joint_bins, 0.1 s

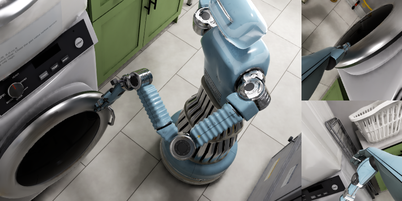R joints 84 147 -13 144 -76 79 -31, 380 -306 1166, 80 37 -47, 31 -93 -20, 108, tips 16 23 126, 25 155 127, 7 155 127, -11 156 122, -28 156 103. L joints 70 23 -47 105 -141 79 3, 589 -164 830, 40 -91 -7, -28 -19 94, 54, tips 58 -140 61, 29 -204 87, 4 -218 92, -19 -206 88, -44 -176 77. Torso joints 229. Camera 763 562 1888, -29 -46 -84, -92 38 10

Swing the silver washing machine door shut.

128 128 128 128 128 128 128 255 128 128 128 128 128 128 128 128 128 128 128 128 128 128 128 131 122 127 120 123 126 132 127 128 128 128 128 128 128 128 128 128 128 128 128 128 128 128 128
